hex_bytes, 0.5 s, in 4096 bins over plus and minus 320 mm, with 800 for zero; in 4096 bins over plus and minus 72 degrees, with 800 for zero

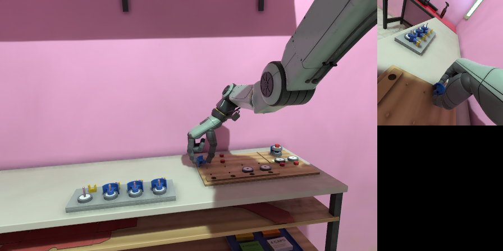R 36 342 893, 0 100 0, -100 0 -1, 18, tips 20 30 149, 20 83 150, 8 52 89, -13 49 79. Base. Camera 378, -1 23 97, 100 4 0

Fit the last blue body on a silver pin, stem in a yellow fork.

800800800800800800FDE80081F7F57FF7E37F68007FF7E58008007E7800800800
